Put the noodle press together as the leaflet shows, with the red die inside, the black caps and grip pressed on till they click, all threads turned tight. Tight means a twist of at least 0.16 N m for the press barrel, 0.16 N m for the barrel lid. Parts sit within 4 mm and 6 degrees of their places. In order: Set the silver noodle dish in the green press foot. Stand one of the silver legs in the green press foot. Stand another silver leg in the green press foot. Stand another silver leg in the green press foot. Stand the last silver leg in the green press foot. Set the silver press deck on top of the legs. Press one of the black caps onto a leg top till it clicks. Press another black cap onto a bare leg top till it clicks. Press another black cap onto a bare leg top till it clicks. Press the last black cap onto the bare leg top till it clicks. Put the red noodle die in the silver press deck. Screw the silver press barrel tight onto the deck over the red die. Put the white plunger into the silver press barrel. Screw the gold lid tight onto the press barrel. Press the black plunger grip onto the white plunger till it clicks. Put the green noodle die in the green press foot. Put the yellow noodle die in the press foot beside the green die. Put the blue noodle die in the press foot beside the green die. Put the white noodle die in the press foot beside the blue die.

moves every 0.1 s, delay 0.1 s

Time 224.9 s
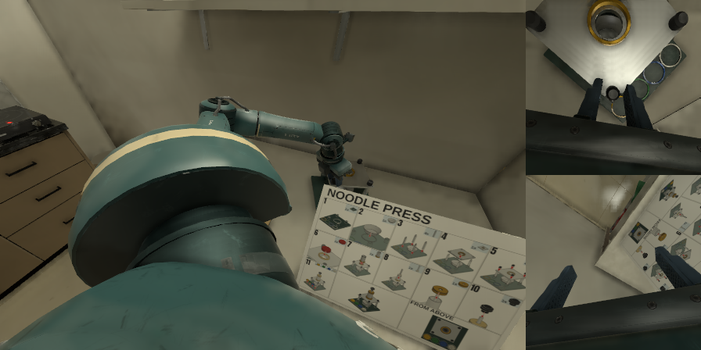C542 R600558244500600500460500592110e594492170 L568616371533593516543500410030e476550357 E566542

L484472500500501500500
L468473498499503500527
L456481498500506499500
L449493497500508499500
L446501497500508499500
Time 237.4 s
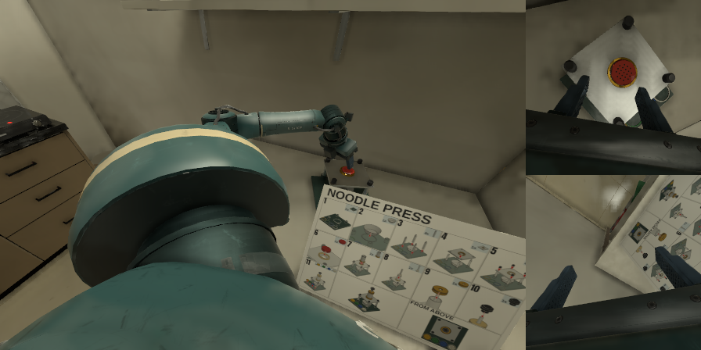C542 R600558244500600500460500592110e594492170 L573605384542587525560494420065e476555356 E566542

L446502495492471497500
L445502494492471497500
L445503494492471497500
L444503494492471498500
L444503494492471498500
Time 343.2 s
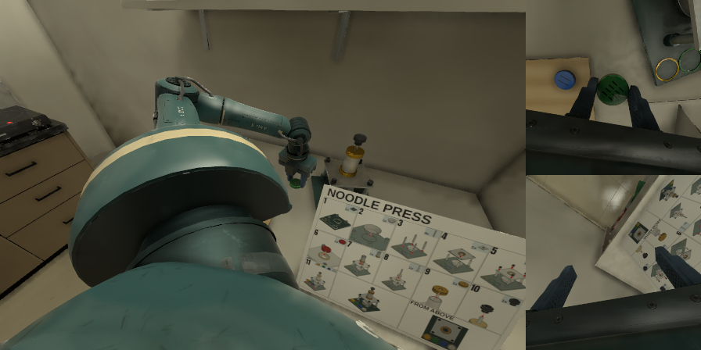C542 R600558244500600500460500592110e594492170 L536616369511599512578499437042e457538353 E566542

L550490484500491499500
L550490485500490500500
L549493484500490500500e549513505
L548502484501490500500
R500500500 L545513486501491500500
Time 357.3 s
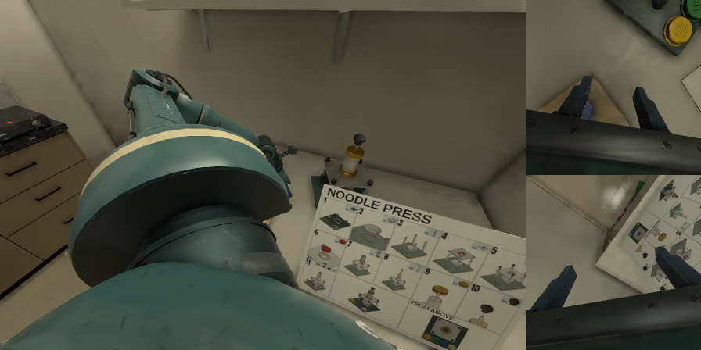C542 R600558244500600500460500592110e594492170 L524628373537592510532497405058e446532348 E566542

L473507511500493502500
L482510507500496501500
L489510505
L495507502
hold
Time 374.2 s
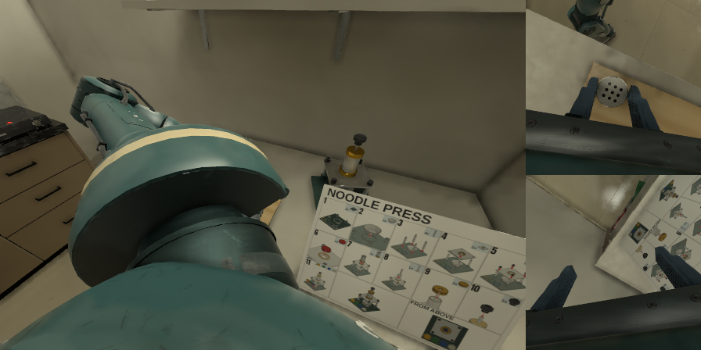C542 R600558244500600500460500592110e594492170 L487627324490594468403499525042e430533335 E566542

hold
L500500500
B500501499
B497505493
B491512482
B485520469
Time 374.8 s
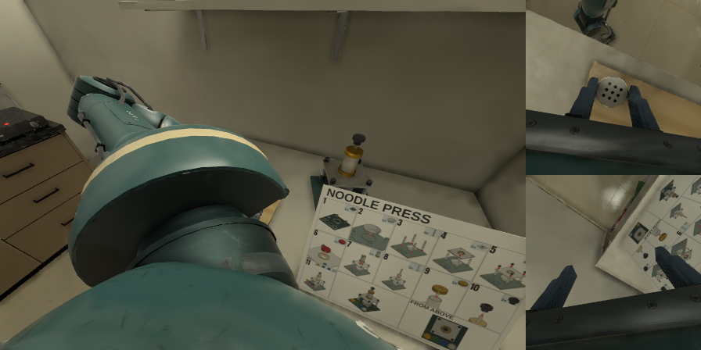C542 R600558244499600500460500592110e595492170 L487626324490594467403498525042e430533334 E566542

B482527460
B480530456
B480530456
B483526461
B487519471
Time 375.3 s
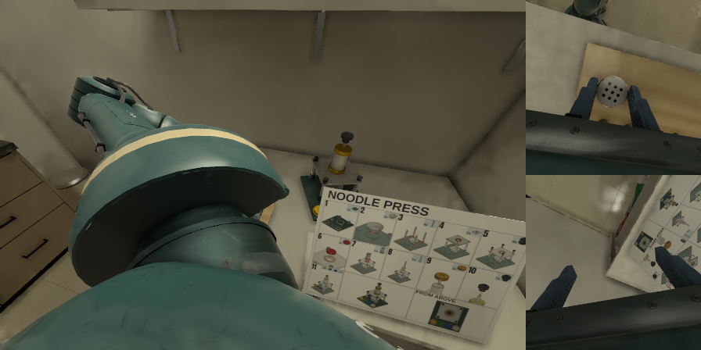C542 R600558244500600500460500592110e597492170 L488626323490594467403499525042e430533333 E566542

B492511483
hold
hold
hold
hold
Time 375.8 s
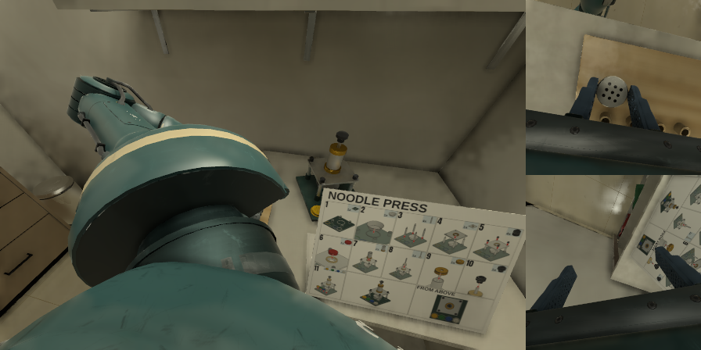C542 R600558244500600500460500592110e594492170 L487626324490594467403499525042e430533335 E566542

hold
L500489500
L502476501
L506465505
L512459508500498500500e493503492
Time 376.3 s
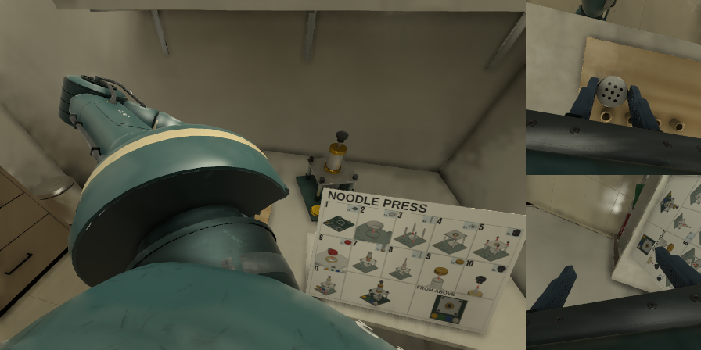C542 R600558244500600500460500592110e594492170 L488619324490594467403499525042e428532333 E566542

L518463512500488500500
L523471515499478500500
L527479518499472500500
L531485520500469500500
L534489523500468500500
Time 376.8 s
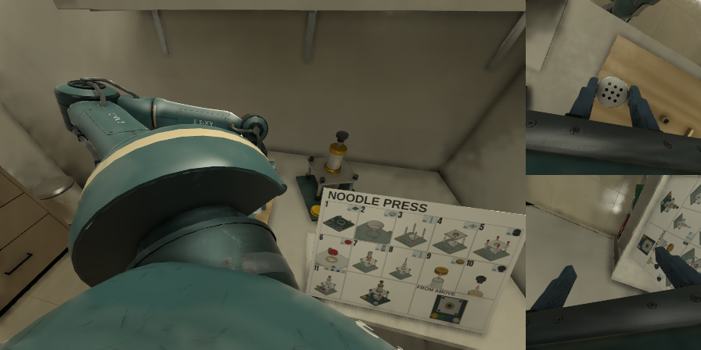C542 R600558244500600500460500592110e594492170 L500603332501594466400498491042e427533332 E566542

L536491525500468500500e514506515
L537492527500468499500e516506515
L537492527501468499500e517505515
L536492526501468500500
L536492526500468500500
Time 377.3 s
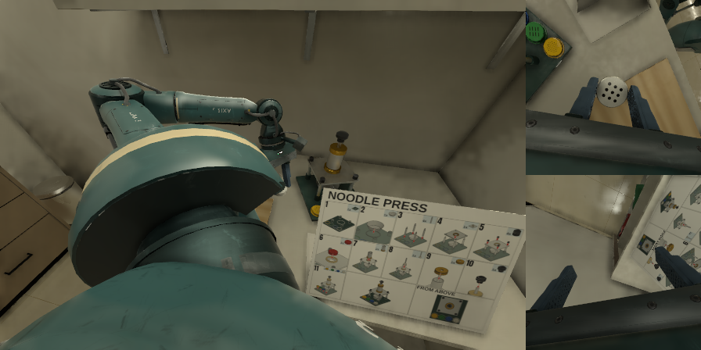C542 R600558244500600500460500592110e594492170 L519598346520594473423498437042e435536340 E566542

L535493526500468500500
L535493525501468500500
L534493523501468499500
L532492521500468499500
L531493519500469500500
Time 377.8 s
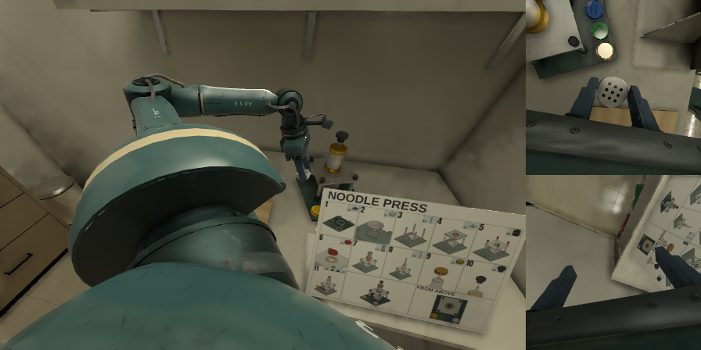C542 R600558244500600500460500592110e594492170 L538594359532594489472499404042e446536348 E566542

L530494518500468500500
L530494516500468500500
L530493514500469500500
L538492513500470500500
Re500500501 L546490512501471500500e550501513
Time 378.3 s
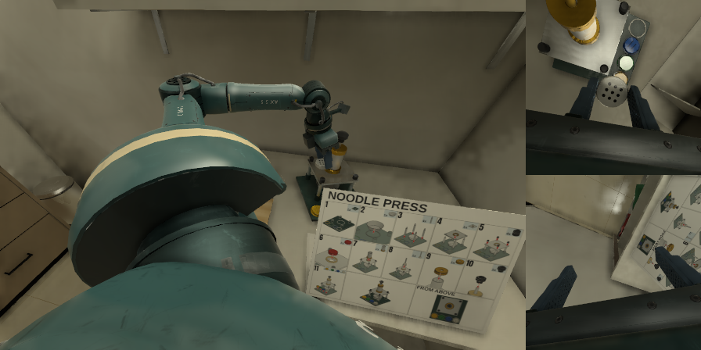C542 R600558244500600500460500592110e594492170 L555591368532594508529498404042e460538355 E566542

L551490506501471500500
L550490499501469499500
L546494492500468499500
L541497490500468500500
L536505489500470500500
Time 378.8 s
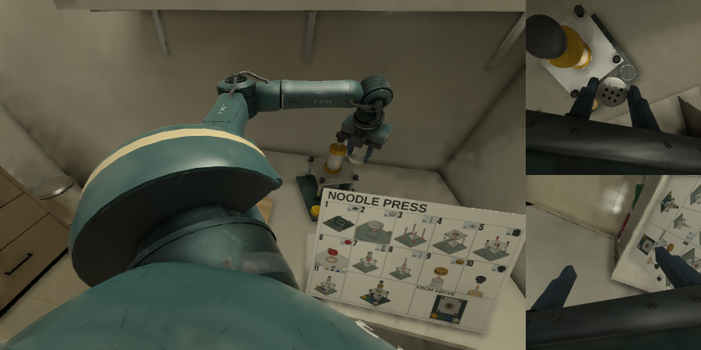C542 R600558244500600500460500592110e594492170 L581587368523594525576499435042e490538359 E566542

L530514490500473500500
L524529492500483499500
L518542494
L509551497500499500500e511516495
L503553500
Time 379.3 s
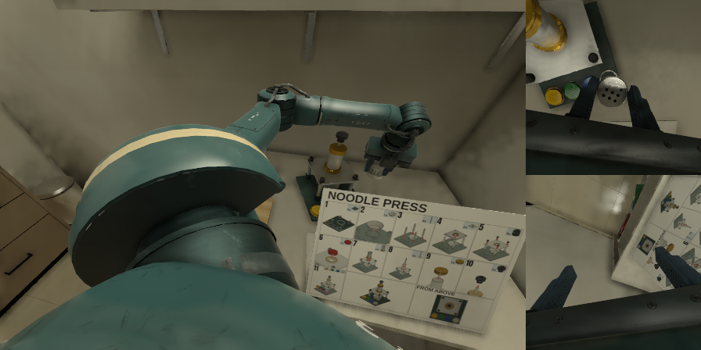C542 R600558244500600500460500592110e594492170 L594601364514594531592499462042e511543355 E566542

L500554500
L499553500
L499547500
L500539500
L500529500
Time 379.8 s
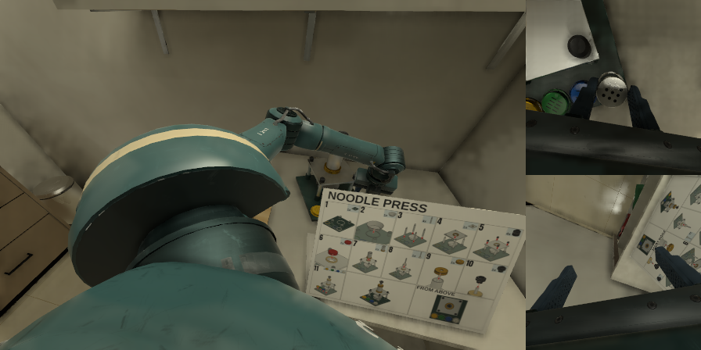C542 R600558244500600500460500592110e594492170 L594628364513594531592499462042e515553352 E566542

L500520500
L500509500
L500502500
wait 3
L500500500
L501502500
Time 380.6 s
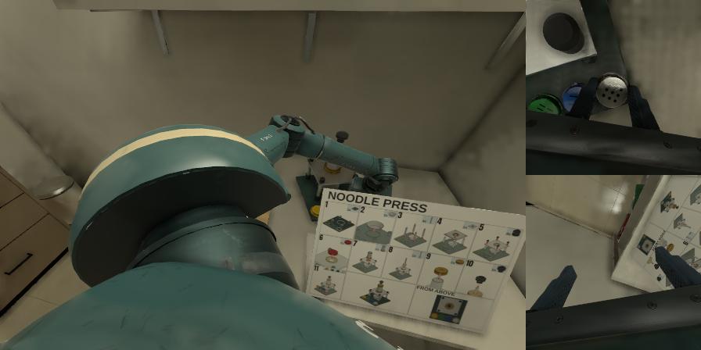C542 R600558244500600500460500592110e594492170 L594635364513594531592499462042e516557350 E566542

L501504500
L501506500
L500506500
L500505500
L500505500
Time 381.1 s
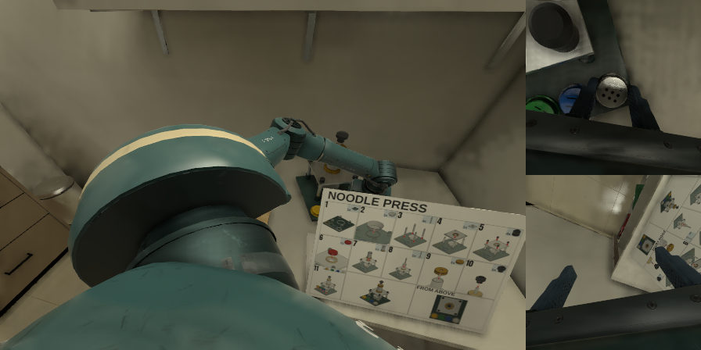C542 R600558244500600500460500592110e594492170 L595638364513594531592499462042e517558349 E566542

hold
hold
hold
L500500500500500499510
L500500500500500499508
L500500500500500500500
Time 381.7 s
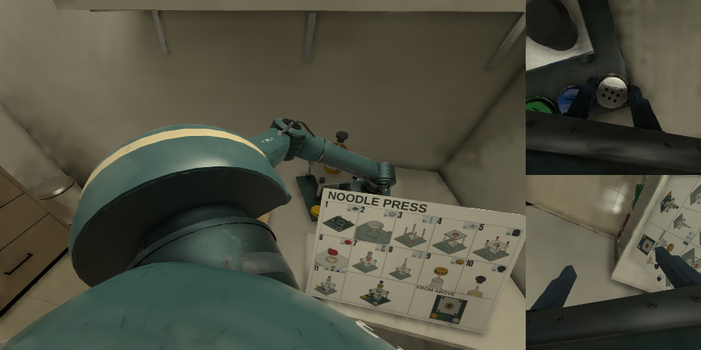C542 R600558244500600500460500592110e594492170 L595639364514594531592499462050e517559349 E566542

hold
hold
hold
L501491500
L502481500
L507470501
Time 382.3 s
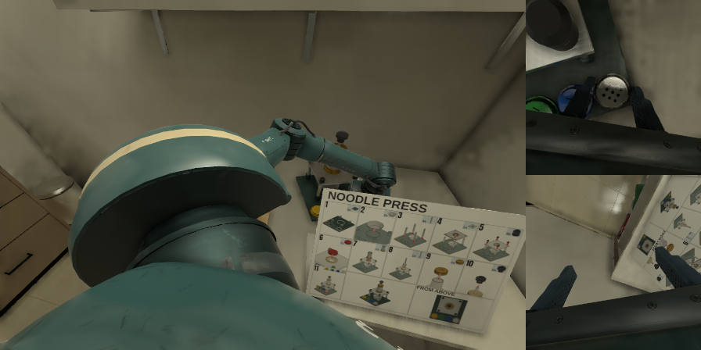C542 R600558244500600500460500592110e594492170 L595638364514594531592499462050e517559349 E566542

L513463501500500500520e508484501
L520460500e514482498
L526462500
L530464500
L532466501
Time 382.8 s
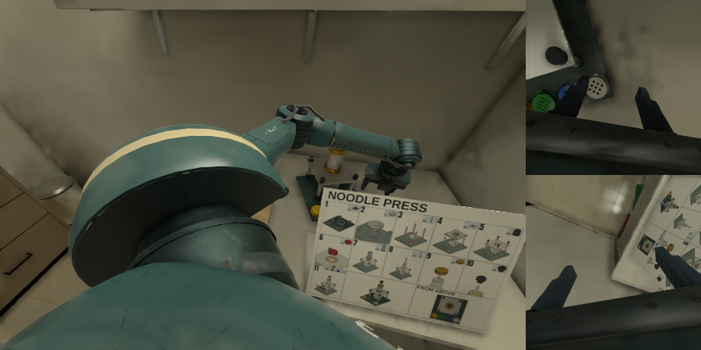C542 R600558244500600500460500592110e594492170 L603619364514594531592499462070e522550349 E566542

L530469501
L526474500
L520480500
L514486500
L507492501
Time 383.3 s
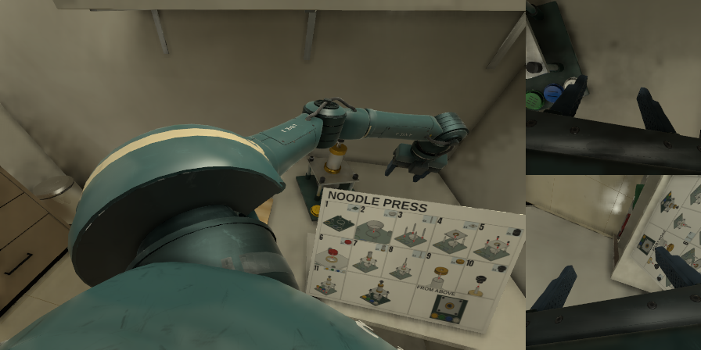C542 R600558244500600500460500592110e594492170 L618603364514594531592499462070e536545341 E566542

hold
L500500500
hold
hold
hold
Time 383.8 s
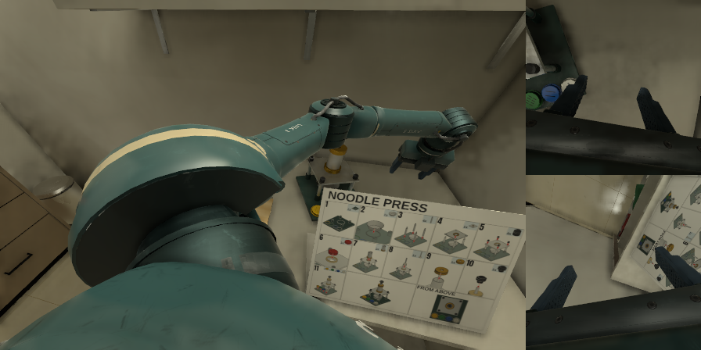C542 R600558244500600500460500592110e594492170 L620601364514594531592499462070e537544339 E566542

hold
hold
hold
hold
hold
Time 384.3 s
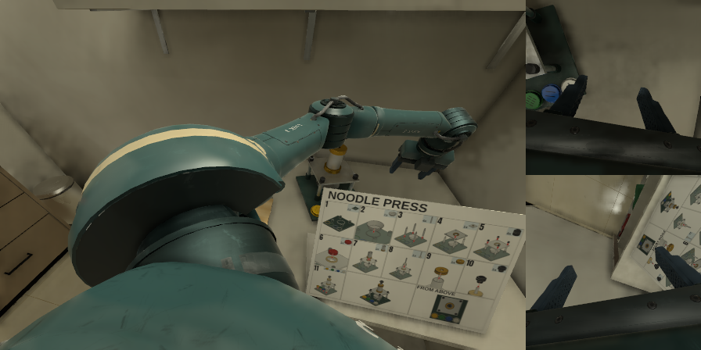C542 R600558244500600500460500592110e594492170 L620601364514594531592499462070e537544339 E566542

done
